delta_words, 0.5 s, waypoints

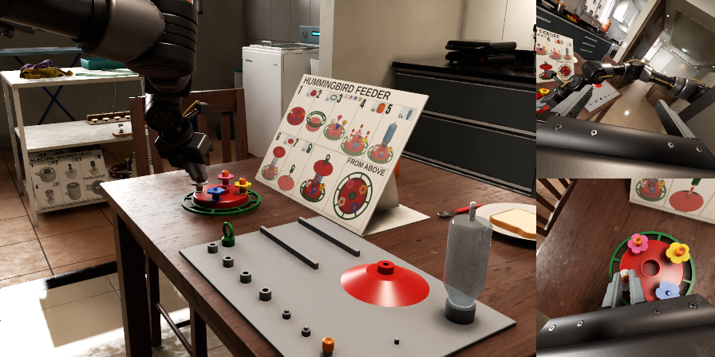R -157 353 1114, 23 83 51, 91 0 -41, 13. L -446 11 1031, 81 7 -58, -52 -36 -78, 110. Base. Camera 422, 0 31 95, 100 0 0

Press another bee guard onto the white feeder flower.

R right 0 tipaway 0 open 12 L right 0 B500500500
